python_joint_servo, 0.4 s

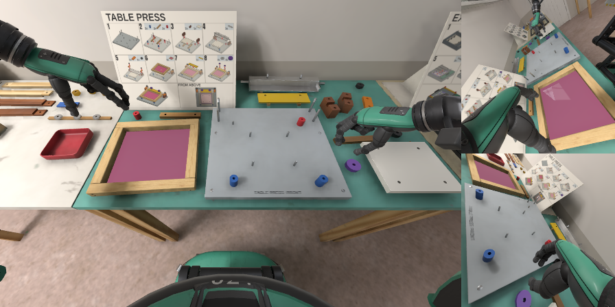R joints 23 109 -30 124 118 -33 -29, 415 -312 89, 0 3 -100, 75 66 2, 30, tips 15 24 124, 24 69 125, 7 69 125, -10 40 66, -21 39 59. L joints 48 62 -17 94 100 -95 -53, 480 328 159, 0 0 -100, -26 97 0, 96, tips 15 12 123, 24 -105 124, 6 -106 125, -10 -40 66, -21 -39 60. Torso joints 221. Base. Head 0 46. Camera 144 0 440, 57 0 -82, 0 -100 0
right.servo_j([0.400, 1.901, -0.516, 2.165, 2.062, -0.577, -0.511])
right.gripper.move(0.030)
right.move_thumb(0.015, 0.024, 0.124)
right.move_index(0.024, 0.069, 0.125)
right.move_middle(0.007, 0.069, 0.125)
right.move_ring(-0.010, 0.040, 0.066)
right.move_little(-0.021, 0.039, 0.059)
left.servo_j([0.837, 1.080, -0.298, 1.648, 1.753, -1.656, -0.929])
left.gripper.move(0.096)
left.move_thumb(0.015, 0.012, 0.123)
left.move_index(0.024, -0.105, 0.124)
left.move_middle(0.006, -0.106, 0.125)
left.move_ring(-0.010, -0.040, 0.066)
left.move_little(-0.021, -0.039, 0.060)
torso.move(0.221)
base.move(0.000, 0.000, 0.000)
head.move(0.001, 0.808)

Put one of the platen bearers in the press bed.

right.servo_j([0.041, 2.046, -0.260, 2.039, 1.756, -0.396, 0.177])
right.gripper.move(0.031)
right.move_thumb(0.015, 0.023, 0.124)
right.move_index(0.024, 0.070, 0.125)
left.servo_j([0.838, 1.079, -0.299, 1.646, 1.753, -1.657, -0.931])
left.move_index(0.023, -0.106, 0.124)
left.move_ring(-0.010, -0.041, 0.066)
